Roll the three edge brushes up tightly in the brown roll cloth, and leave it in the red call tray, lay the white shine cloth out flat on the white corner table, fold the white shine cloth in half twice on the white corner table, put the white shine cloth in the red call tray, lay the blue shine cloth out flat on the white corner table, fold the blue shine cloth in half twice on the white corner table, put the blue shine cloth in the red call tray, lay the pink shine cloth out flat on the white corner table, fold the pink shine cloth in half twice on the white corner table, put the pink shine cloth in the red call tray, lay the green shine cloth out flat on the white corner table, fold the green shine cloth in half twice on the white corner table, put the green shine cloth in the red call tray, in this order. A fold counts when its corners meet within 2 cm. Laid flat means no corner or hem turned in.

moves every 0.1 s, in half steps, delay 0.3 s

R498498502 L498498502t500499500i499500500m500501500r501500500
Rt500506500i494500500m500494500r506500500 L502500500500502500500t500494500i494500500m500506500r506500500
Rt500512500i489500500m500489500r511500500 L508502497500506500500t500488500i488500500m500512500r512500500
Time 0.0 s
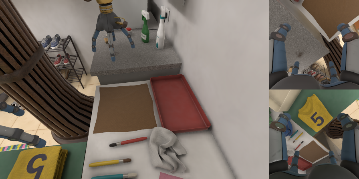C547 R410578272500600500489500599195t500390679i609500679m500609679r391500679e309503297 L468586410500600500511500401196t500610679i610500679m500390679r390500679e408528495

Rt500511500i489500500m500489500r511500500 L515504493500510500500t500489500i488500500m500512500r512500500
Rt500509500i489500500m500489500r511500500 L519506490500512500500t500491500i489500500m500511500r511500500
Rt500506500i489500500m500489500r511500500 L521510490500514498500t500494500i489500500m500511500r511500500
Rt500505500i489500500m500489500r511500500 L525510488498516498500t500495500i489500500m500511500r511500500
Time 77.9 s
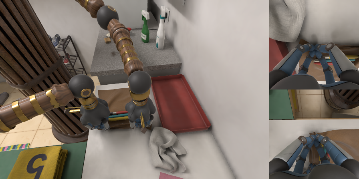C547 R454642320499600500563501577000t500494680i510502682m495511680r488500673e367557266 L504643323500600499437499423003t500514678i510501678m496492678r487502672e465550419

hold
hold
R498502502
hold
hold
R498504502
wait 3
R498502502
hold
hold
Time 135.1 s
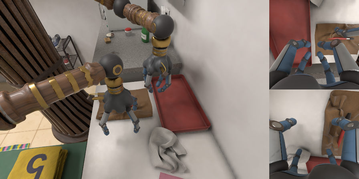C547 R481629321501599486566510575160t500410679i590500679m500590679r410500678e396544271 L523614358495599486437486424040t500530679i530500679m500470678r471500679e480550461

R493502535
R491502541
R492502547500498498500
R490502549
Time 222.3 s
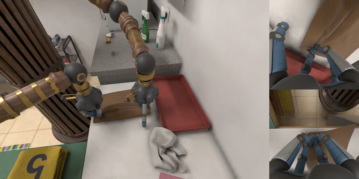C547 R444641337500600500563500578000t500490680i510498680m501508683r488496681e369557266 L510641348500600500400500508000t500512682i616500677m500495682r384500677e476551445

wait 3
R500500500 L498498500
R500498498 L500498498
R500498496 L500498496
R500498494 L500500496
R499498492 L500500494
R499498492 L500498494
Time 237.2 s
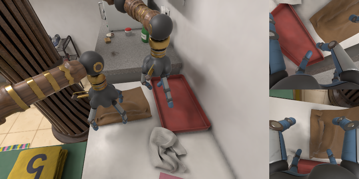C547 R467629330502600492551506586165t500408679i592500679m500592679r408500679e389545267 L523611358500600500407500464026t500523679i646500658m500477679r354500658e483541455

R525510516492490497500
R517510511494492496500
R509512507e519496511
R502514504498498498500e511500507
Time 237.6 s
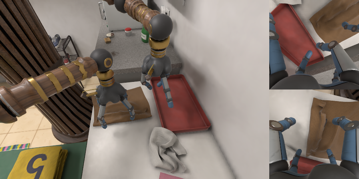C547 R474631333505599485543511589165t500408679i592500679m500592679r408500679e398544272 L523611358500600500407500464026t500523679i646500658m500477679r354500658e483541455

R500516502
R498520502
R498522500
R500518498
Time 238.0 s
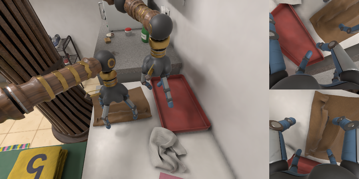C547 R476635334506598483541513590165t500408679i592500679m500592679r408500679e400544273 L523611358500600500407500464026t500523679i646500658m500477679r354500658e483541455

R500510498
R498504498
R498500498
R500498496
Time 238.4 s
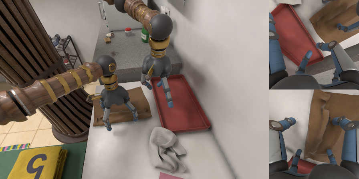C547 R476639333506598483541513590165t500408679i592500679m500592679r408500679e399546274 L523611358500600500407500464026t500523679i646500658m500477679r354500658e483541455

R502498494
R501498492
R499498490
R499498490
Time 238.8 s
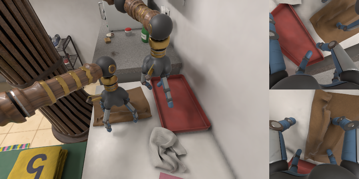C547 R476639332506598484541513590165t500408679i592500679m500592679r408500679e399546273 L523611358500600500407500464026t500523679i646500658m500477679r354500658e483541455

R501498492
R501498492
R501498492
R499500492
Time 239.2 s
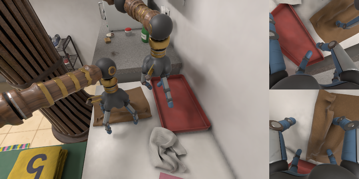C547 R476639330506598484541512590165t500408679i592500678m500592679r408500679e398545272 L523611358500600500407500464026t500523679i646500658m500477679r354500658e483541455

R500498494
R500498496
R500498496
hold
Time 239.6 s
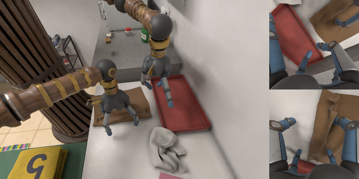C547 R477639328506598484541512590165t500408679i592500678m500592679r408500679e397545272 L523611358500600500407500464026t500523679i646500658m500477679r354500658e483541455

hold
hold
hold
R498498506
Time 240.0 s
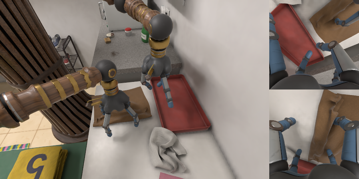C547 R477639327506598484541512590165t500408679i592500678m500592679r408500679e397545271 L523611358500600500407500464026t500523679i646500658m500477679r354500658e483541455

R497496510
R497496514
R499496516
R499496516
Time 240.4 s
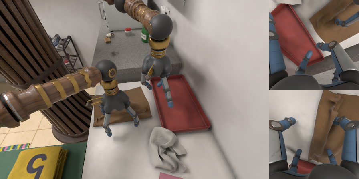C547 R477639328506598484541512590165t500408679i592500678m500592679r408500679e397545272 L523611358500600500407500464026t500523679i646500658m500477679r354500658e483541455

R497494514
R497494512
R499492510
R500488506
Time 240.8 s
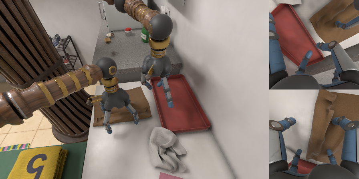C547 R477639331506598483541513590165t500408679i592500678m500592679r408500679e398546273 L523611358500600500407500464026t500523679i646500658m500477679r354500658e483541455

R502484500500502500500
R502480498500504500500e508488499
R504478498500506500500
R506480498500506500500
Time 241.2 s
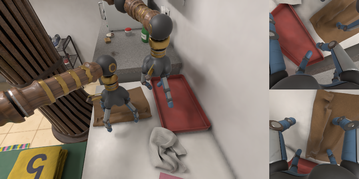C547 R477636332506598483542512590165t500408679i592500678m500592679r408500679e399545273 L523611358500600500407500464026t500523679i646500658m500477679r354500658e483541455

R504486496500506500500
R502492494500506500500
R501496492502508500500
R503500490502508500500
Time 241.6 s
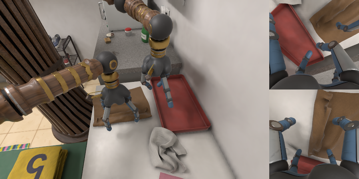C547 R478633331505598483546512588165t500408679i592500678m500592679r408500679e400543272 L523611358500600500407500464026t500523679i646500658m500477679r354500658e483541455

R503500488502510500500
R503500486502510502500
R503500484502510502500
R503500486502508500500
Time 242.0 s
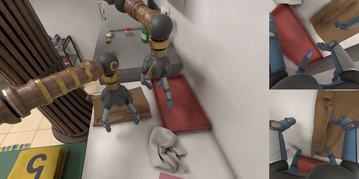C547 R479633328504599485552511585165t500408679i592500678m500592679r408500679e398544272 L523611358500600500407500464026t500523679i646500658m500477679r354500658e483541455

R501500490502508500500
R499500492
R500502496500504500500
R500504498
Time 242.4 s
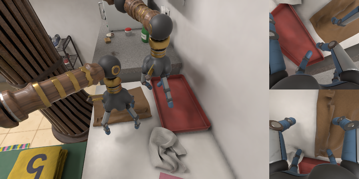C547 R480633325502599486557510581165t500408679i592500678m500592679r408500679e397545271 L523611358500600500407500464026t500523679i646500658m500477679r354500658e483541455

R498504502
R498506502
R498508502
R498508502
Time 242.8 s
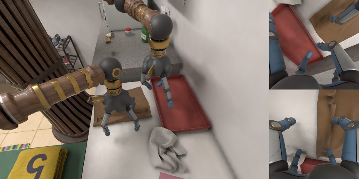C547 R480634324502599486559510580165t500408679i592500678m500592679r408500679e396545271 L523611358500600500407500464026t500523679i646500658m500477679r354500658e483541455

R498510502
R498512502
R498510502
R500508500
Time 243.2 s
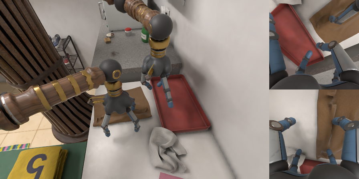C547 R480637324502599487558510581165t500408679i592500678m500592679r408500679e396546272 L523611358500600500407500464026t500523679i646500658m500477679r354500658e483541455

R498510500
R498510500m500499501
R498508500
hold
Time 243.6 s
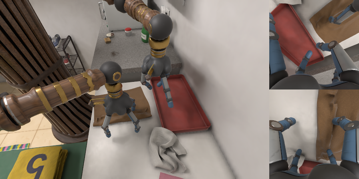C547 R480639324503599487558509581166t500408679i592500678m500593678r408500679e396548272 L523611358500600500407500464026t500523679i646500658m500477679r354500658e483541455

hold
hold
hold
R498492502
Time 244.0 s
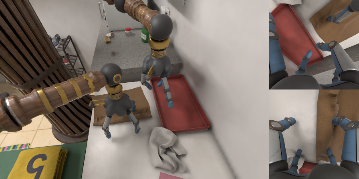C547 R480640323502599487559510581165t500408679i592500678m500592679r408500679e396548273 L523611358500600500407500464026t500523679i646500658m500477679r354500658e483541455

R498488504e510490499
R498484504
R500482504
R500482502
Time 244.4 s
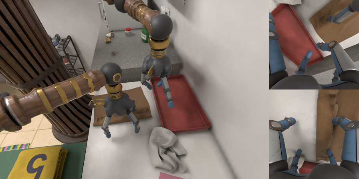C547 R480639324502599486559510580165t500408679i592500678m500592679r408500679e396547272 L523611358500600500407500464026t500523679i646500658m500477679r354500658e483541455

R498486502
R498490498
R500492494
R501494490
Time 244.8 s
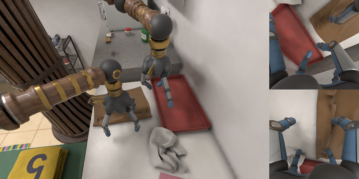C547 R480636324502599486559510580165t500408679i592500678m500592679r408500679e397545272 L523611358500600500407500464026t500523679i646500658m500477679r354500658e483541455

R501494488
R501494488
R499496492
R500500496
